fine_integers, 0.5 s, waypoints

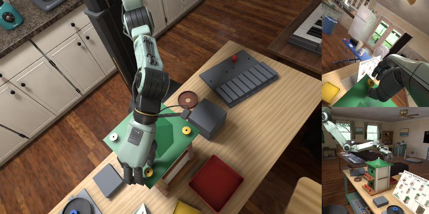R 572 -546 349, 5 -25 -97, 17 -95 26, 36, tips 20 28 149, 30 84 150, 8 83 150, -13 48 79. Base. Camera 770 -559 915, -43 31 -85, 78 60 -18
57215,-54581,34865,28724,2574,387,3602,1988,2838,14909,3047,8374,15012,762,8327,15016,-1343,4843,7937,0,0,0

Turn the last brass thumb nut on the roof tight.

58595,-55290,34887,28724,2574,385,3630,2051,2769,14890,3059,8430,15014,759,8333,15013,-1335,4879,7923,3,0,4
